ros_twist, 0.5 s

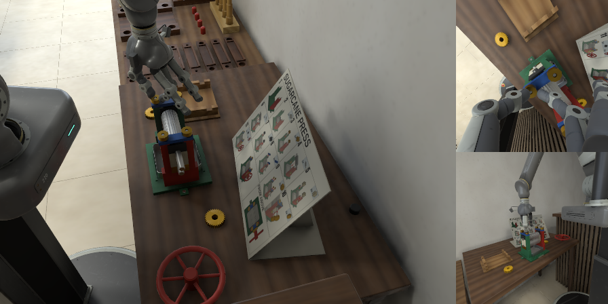R 266 360 219, 0 0 -100, 93 -37 0, 13, tips 0 -16 172, 30 117 164, 0 21 177, -30 116 164. Base. Camera 532 -427 845, -6 68 -73, 100 9 0

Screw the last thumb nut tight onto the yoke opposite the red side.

twist: {linear: {x: 0.000, y: 0.000, z: 0.000}, angular: {x: 0.00, y: 0.00, z: 0.00}}
gripper: {position: 0.043}
thumb: {thumb_x: 0.000, thumb_y: -0.012, thumb_z: 0.002}
index: {index_x: 0.000, index_y: 0.008, index_z: -0.008}
middle: {middle_x: 0.000, middle_y: 0.000, middle_z: -0.001}
ring: {ring_x: 0.000, ring_y: 0.007, ring_z: -0.006}
cmd_vel: {linear: {x: 0.000, y: 0.000}, angular: {z: 0.000}}
